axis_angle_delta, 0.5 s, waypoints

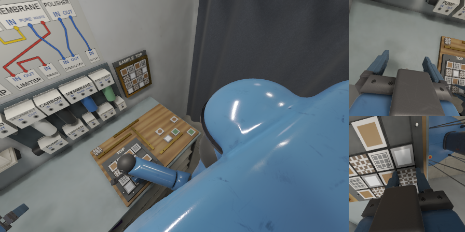R 355 -58 57, 0 0 -100, -100 1 0, 47. L 491 330 269, 60 0 -80, 0 -100 0, 94. Base. Camera 82 -56 820, 43 -46 -77, -73 -68 0

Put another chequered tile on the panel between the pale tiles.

right position: 0.1 0.0 -0.1; gripper: 6.2
left position: 0.0 0.0 0.0
base: 0.0 0.0 0.0
